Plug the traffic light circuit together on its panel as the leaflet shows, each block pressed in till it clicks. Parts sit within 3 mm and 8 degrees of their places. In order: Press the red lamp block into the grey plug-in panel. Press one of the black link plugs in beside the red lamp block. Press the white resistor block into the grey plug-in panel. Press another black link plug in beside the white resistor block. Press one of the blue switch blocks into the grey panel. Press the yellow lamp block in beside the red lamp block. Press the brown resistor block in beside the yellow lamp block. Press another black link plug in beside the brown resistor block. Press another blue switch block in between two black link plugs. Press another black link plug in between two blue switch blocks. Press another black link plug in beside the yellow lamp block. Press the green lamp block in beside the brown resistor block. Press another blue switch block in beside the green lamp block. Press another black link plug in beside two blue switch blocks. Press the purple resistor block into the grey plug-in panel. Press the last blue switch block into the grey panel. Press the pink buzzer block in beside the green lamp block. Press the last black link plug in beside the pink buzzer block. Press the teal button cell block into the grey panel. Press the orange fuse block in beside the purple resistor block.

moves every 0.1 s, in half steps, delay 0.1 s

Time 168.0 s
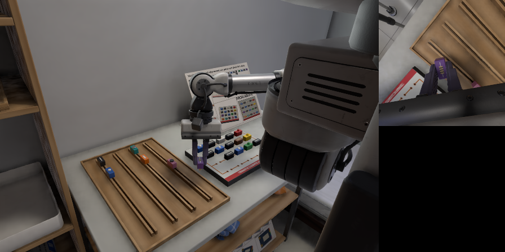C527 R511604395501598480400500495017e600544404

R523498539500538500500
R523498539500538500500
R525498539500540500500
R526498541500540500500
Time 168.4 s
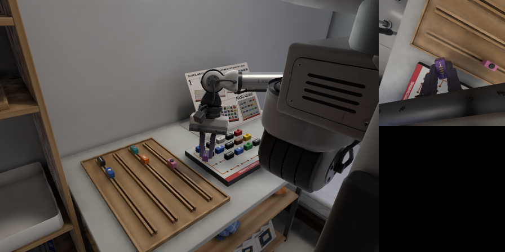C527 R515603402496598480402500519017e607543398

R526500541500538500500
R524502541500538500500
R526504541500538500500
R525506539500538500500
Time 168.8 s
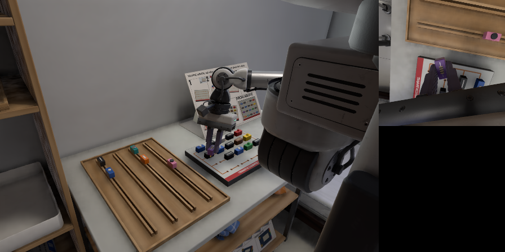C527 R521603411490598482413500549017e613542393

R523510539500540500500
R523516537500538500500
R522534535499534498500
R519552532502528499500
